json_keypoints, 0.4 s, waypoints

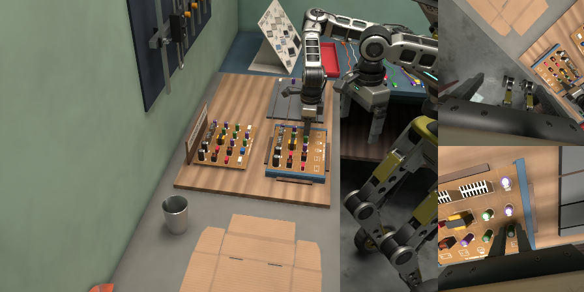R 412 -164 58, 0 0 -100, -51 -86 0, 21. L 490 191 326, 0 0 -100, 0 -100 0, 110. Base. Camera 1054 882 905, -23 -76 -60, -95 32 -3
{"right": {"points": [411.6, -164.0, 178.0, 422.6, -146.1, 58.0, 401.3, -181.6, 57.9]}, "left": {"points": [489.9, 191.4, 446.0, 490.0, 126.3, 326.1, 489.8, 256.3, 326.0]}, "base": [0.0, 0.0, 0.000]}

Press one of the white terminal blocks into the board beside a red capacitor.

{"right": {"points": [412.0, -164.9, 191.6, 424.4, -144.1, 71.6, 399.6, -185.7, 71.6]}, "left": {"points": [490.4, 191.1, 445.7, 490.5, 126.1, 325.8, 490.3, 256.1, 325.7]}, "base": [-0.1, 0.0, 0.000]}
